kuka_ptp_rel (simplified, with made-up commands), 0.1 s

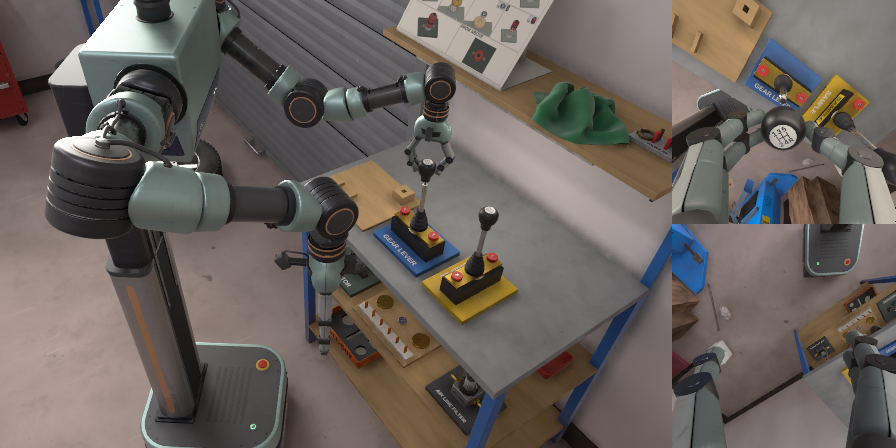R joints -17 112 121 -80 65 122, 395 -408 380, 0 0 -100, 0 100 0, 126, tips 0 -75 146, 12 74 147, -12 74 147. L joints 47 -13 64 -9 -111 163, 625 130 297, 0 0 -100, 92 -39 0, 38, tips 0 28 145, 12 -27 147, -12 -26 147. Torso joints 941. Base. Camera 419 -1028 1152, -1 74 -68, 100 3 2

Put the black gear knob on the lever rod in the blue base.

R: PTP_REL {A1 0.05, A2 -0.12, A3 0.00, A4 -0.07, A5 0.10, A6 -0.01}
L: PTP_REL {A1 0.08, A2 0.47, A3 -0.39, A4 0.37, A5 0.34, A6 -0.17}
L: GRIP(22.8)
